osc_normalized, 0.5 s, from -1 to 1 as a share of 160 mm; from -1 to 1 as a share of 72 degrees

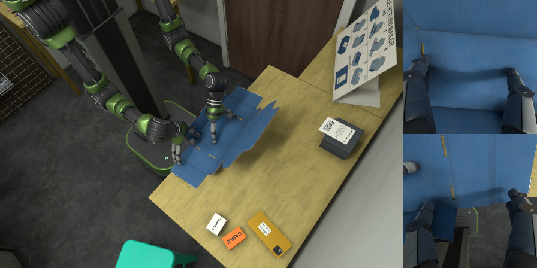R 509 -155 857, 14 1 -99, 7 -100 0, 126, tips 0 -76 145, 12 73 147, -12 74 147. L 567 21 838, 27 4 -96, 7 -100 -3, 126, tips 0 76 145, 12 -74 147, -12 -75 146. Base. Camera 1025 -441 1913, -42 30 -86, 75 64 -14

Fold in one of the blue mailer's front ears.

[-0.010, 0.000, 0.001, 0.000, 0.000, 0.000, -1.00, 0.000, 0.000, 0.000, 0.000, 0.000, 0.000, 0.000, 0.000, 0.000, 0.000, 0.000, 0.000, 0.000, 0.000, 0.000, -0.89, 0.000, -0.006, -0.001, 0.000, 0.000, 0.000, 0.000, 0.007, -0.001, 0.000, 0.000, 0.000]
